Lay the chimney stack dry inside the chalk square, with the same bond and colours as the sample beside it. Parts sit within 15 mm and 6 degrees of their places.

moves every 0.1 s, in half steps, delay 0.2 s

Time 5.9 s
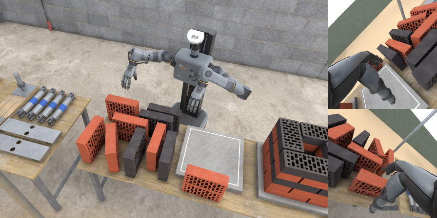C546 R450776575501600501453501412096t517487622i529606624m506607625r482607621e445779670 L559769520500600501548499588096t517513622i529394623m506393625r482393621e650766551

hold
Lt507496502i500497499m500499500
Lt537474501i501488494m500491498r500496499
Lt558443488i503473483m500475493r499487495
Lt552418468i504468476m500467487r497473485
Lt514410453i503475480m500469484r497470480
Lt485433461i502487488m500478484
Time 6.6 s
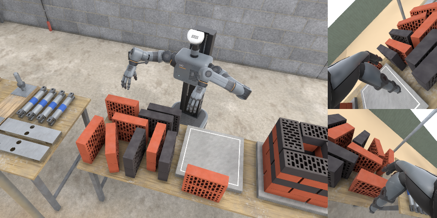C546 R450776575501600501453501412096t517487622i529606624m506607625r482607621e445779670 L559769520500600501548499588076t574465613i531373612m506370619r481380616e650766551

Li501494494m500488489r499489490
Li501496495m500493493r499494494
Lt493496498m500497497
Rt507504501i500503499m500501500 Li500500499r500498498
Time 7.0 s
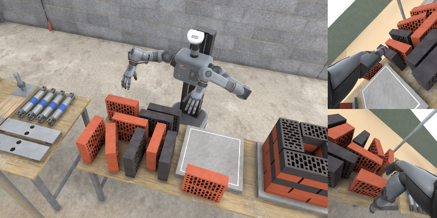C546 R450776575501600501453501412096t517487622i529606624m506607625r482607621e445779670 L559769520500600501548499588028t563400575i533361602m506349603r478358600e650766551

Rt537526501i501512494m500509498r500504499 Lt498499500i500496495
Rt558557488i503527483m500525493r499513495
Rt552582468i504532476m500533487r497528485
Rt514590453i503525480m500531484r497531480
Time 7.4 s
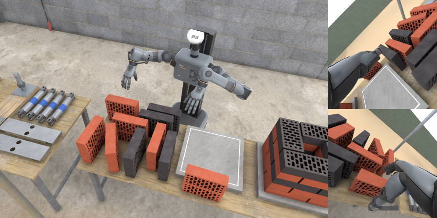C546 R450776575501600501452501412091t551509623i530615619m506617623r482611620e445779670 L559769520500600501548499588027t558397574i533361601m506347601r478356597e650766551

Rt485567461i502513488m500522484
Ri501506494r499511490 Li500501500
Ri501504495m500506493r500504495 Li500497496
Rt493504498m500503497r500503496
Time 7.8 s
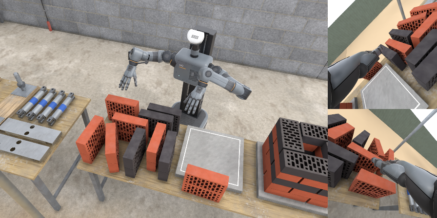C546 R450776575501600501452501412031t569596577i533637603m506649606r479641601e445779670 L559769520500600501548499588027t558397574i533360600m506347601r478356597e650766551

Ri500500499r500500499 L500500498
Ri501504495r500499500 L496500493498504500500
Rr500499500 L488498484494508501500i500501500
Rr500504495 L482498473492514500500i500497496e495498497
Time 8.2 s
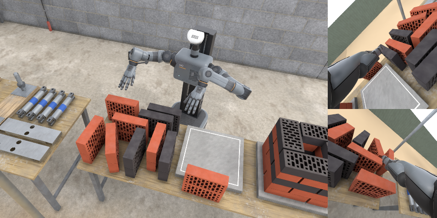C546 R450776575501600501452501412026t558603574i533638603m506653601r478641601e445779670 L559769520500600500548499588027t558397574i533360600m506347601r478356597e650766551

L477498462488520501500e496492499
Ri500499500 L474496448482524500500e493494497
L470494437475528499500e488496494
Ri500503496r500499500 L467494425469532497500e488496494
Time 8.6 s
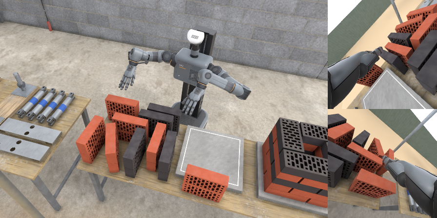C546 R450776575501600501452501412027t558603574i533640600m506653601r478641601e445779670 L555769513500600493558506581027t558397574i533360600m506347601r478356597e648765550

Rr500503496 L469494415462536494500i500501500e488496494
L470492404453538490500i500497496e488498494
L472490395443538484500e484494493
L477488390436538478500e487492495
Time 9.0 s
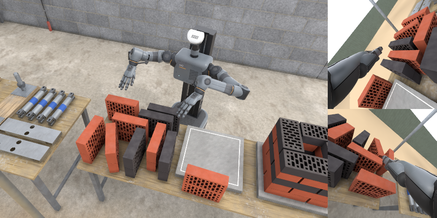C546 R450776575501600501453501412027t558603574i533639601m506653601r479640602e445779670 L548767494499595469577521560026t558397574i533361602m506347601r478356597e645764549

Ri500499500 L483482387430538473500e487492495
Ri500503496r500499500 L487478388422540464500i500501500e485488495
Rr500503496 L492474393415538458500e485490495
L495470403411536450500i500497496e485492495
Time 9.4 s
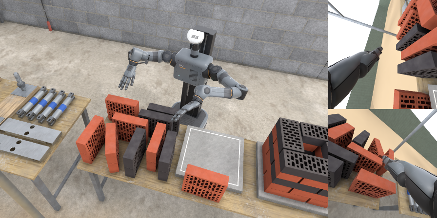C546 R450776575501600501452501412026t558603574i533638602m506653601r478641601e445779670 L543763469499570428594525522027t558397574i533360600m506347601r478356597e641762547

L495468415408536445500e482494494
Ri500499500 L496466429406536439500e485490497
Ri500503496 L496470446406534437500e485488497
Rr500499500 L494470462407532435500
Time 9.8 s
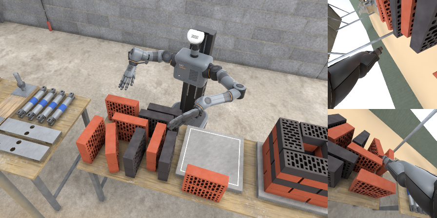C546 R450776575501600501452501412027t558603574i533640600m506653601r478641601e445779670 L541755447490512401599488488027t558397574i533361601m506347601r478356597e637760546

Rr500503496 L493480479411532434500
L492486492416532437500i500501500e485494495
L492496502421532440500i500497496e490492500
Ri500499500 L494504510426532443500e487488499
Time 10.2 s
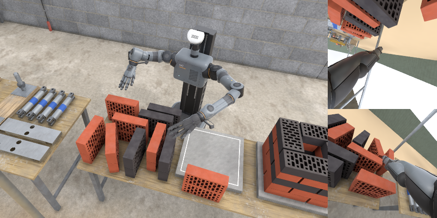C546 R450776575501600501452501412027t558603574i533640600m506653601r479640602e445779670 L538748441453456424572430496027t558397574i533361601m506347601r478356597e634757546

Ri500503496 L499510515433532447500e489490498
Ri500499500 L502514516442530452500e490490500
Ri501504494r500499500 L504518518452526458500e489490498
Rr500503496 L504518518459522464500i500501500e491492498
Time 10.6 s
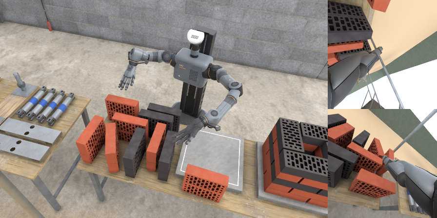C546 R450776575501600501453501412026t558603574i533639602m506653601r478641601e445778670 L537750445419453464541412524027t558397574i533360600m506347601r478356597e632755546

L505518515467520471500i500497496e494494501
L507512511477516479500
L506510507485510487500
L503504503492504494500
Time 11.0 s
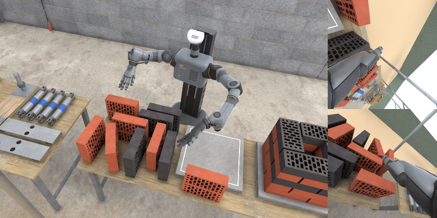C546 R450776575501600501452501412027t558603574i533640600m506653601r479641601e445779670 L537754449407466486527412540026t558397574i533361602m506347601r478356597e630754546

Ri500499500 L502502502
Ri500503496 Li500501500
L500498500500500500500i500497496
hold
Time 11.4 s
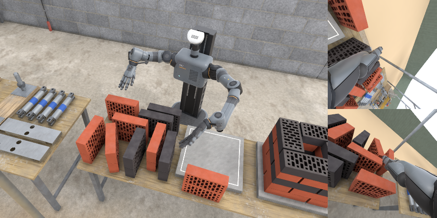C546 R450776575501600501452501412026t558603574i533638602m506653601r478641601e445779670 L538755450405469491524413544027t558397574i533360600m506347601r478356597e631754546

Rr500499500 L500500500
R496496493497500503500r500503496
R487490480493498506500i500499500 Li500501500
R476486464488496509500i500503496 Li500497496
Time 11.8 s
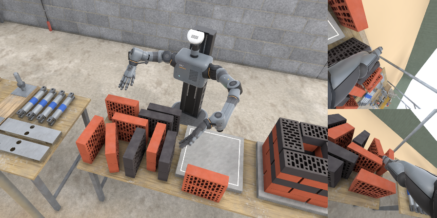C546 R450776574500600500452500412027t558603574i533640600m506653601r479640603e445779669 L538755449405469491524413544027t558397574i533360600m506347601r478356597e631754546

R464478449481494517500e500500490 Li500501500
R455468436475494524500e500496482 Li501496494
R445458426473492533500e500492480
R439450419470490541500i500499500e500492473
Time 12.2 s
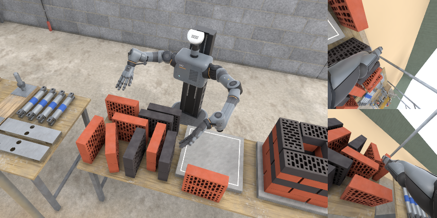C546 R443772565491599489456486411027t558603574i533640600m506653601r478641601e445778666 L538755449405469491524413544026t558397574i533362602m506347601r478356597e631753546

R436440414471488552500e501494469
R439432411472484566500e502492465 Le500498500
R447424411476482577500i501505494e503490460
R462416414481480588500r500499500e503486460 Li500501500
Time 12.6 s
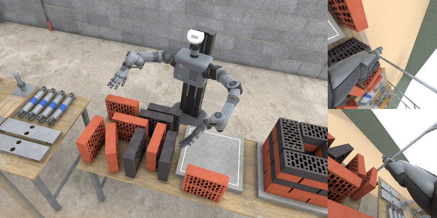C546 R427758544456583465478452415025t558603574i533637604m506653602r478641601e445776658 L538755449405469491524413544027t558397574i533360600m506347601r478356597e630754546

R483418416487478599500r500503496e505488460 Li500497496
R507422414493476608500e509482459
R532432415501476615500e511480457
R555452418510474619500i500499500e513478456
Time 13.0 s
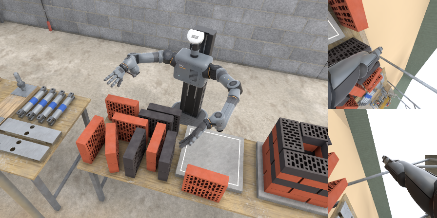C546 R422738524420532449531448420027t558603574i533640600m506653602r479640602e447772649 L538755449405469491524413544027t558397574i533361601m506347601r478356597e631754546

R574478420519474621500i500503496e514472460 Li500501500
R581506424527474619500e514472464 Li500497496
R581532431532474616500e515476466
R570554439535474609500r500499500e515478468
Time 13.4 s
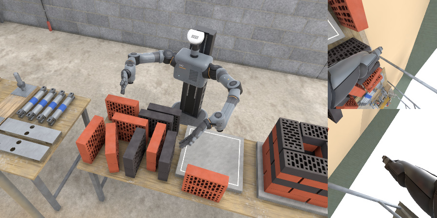C546 R437731506432471433569507428027t558603574i533639601m506653602r478641601e449766640 L538755449405469491524413544026t558397574i533362602m506347601r478356597e631754546

R555570451539478600500r500503496e516474472
R535578465539482592500i500499500e515472476
R517578476538484580500e514476480 Li500501500
R503570485535486566500e513478483 Li500497496
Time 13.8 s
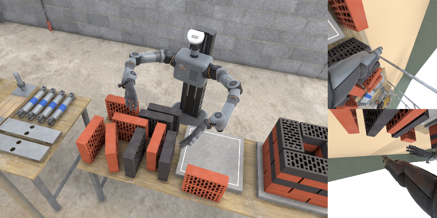C546 R450745494476456414547572450027t558603574i533640600m506653602r479640602e453761634 L538755449405469491524413544027t558397574i533360600m506347601r478356597e631754546

R494560493530490551500i501505494e511478485
R491546498525494537500e508486492
R492530500518498525500
R494514501509500512500 Li500501500
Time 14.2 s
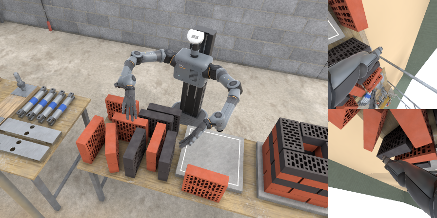C546 R451759492499472404515595472026t558603574i533639601m506653602r478641601e455757631 L538755449405469491524413544027t558397574i533360600m506347601r478356597e631753546

Ri500499500r500499500
R500498500500500500500i500503496r500503496
R500498500 Li501495494
hold
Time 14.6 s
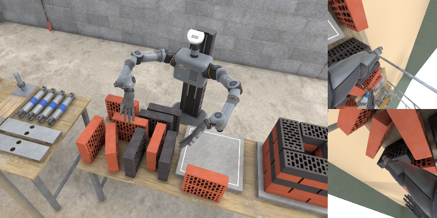C546 R450761492501476403510597476026t558603574i533638602m506653602r479639603e455756631 L538755449405469491524413544025t558397574i533363604m506347601r478356597e631753546

R504502501502498500500 L500504500
R515506501504496499500 L502512500500502498500
R528512498506492499500i500499500 L503524497501502496500
R542518497510488500500 L506538492503502493500
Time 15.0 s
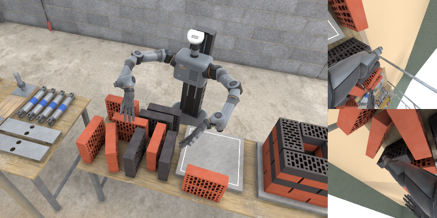C546 R451761492502477403510597477027t558603574i533640600m506653602r478641601e456756631 L538755449405469491524413544027t558397574i533360600m506347601r478356597e630754546

R553524498514486499500 L509546494502502491500i500501500
R558524501516486498500i501505494 L510546500502504489500i500497496
R559520505518484498500 L508538510502508489500
R557516508516484500500 L501518522502510489500
